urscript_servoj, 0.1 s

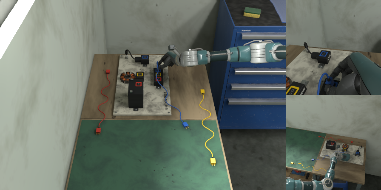R joints 46 43 -49 67 6 -56 126, 730 -415 66, 68 8 -73, 19 -98 6, 5, tips 17 32 124, 16 59 125, 7 45 62, -10 43 56, -22 42 50. Torso joints 739. Base. Camera 491 1019 1096, 17 -74 -65, -98 -22 -1
servoj([0.8060, 0.7558, -0.8508, 1.1690, 0.1049, -0.9833, 2.1979])
rq_move(241)
set_thumb([0.017, 0.032, 0.124])
set_index([0.016, 0.059, 0.125])
set_middle([0.007, 0.045, 0.062])
set_ring([-0.010, 0.043, 0.056])
set_little([-0.022, 0.042, 0.050])
set_torso([0.739])
set_base([0.000, 0.000, 0.0000])

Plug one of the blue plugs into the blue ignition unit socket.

servoj([0.8033, 0.7442, -0.8578, 1.1480, 0.1007, -0.9766, 2.1973])
rq_move(255)
set_thumb([0.018, 0.061, 0.112])
set_index([0.021, 0.030, 0.111])
set_middle([0.007, 0.045, 0.063])
set_little([-0.022, 0.042, 0.051])
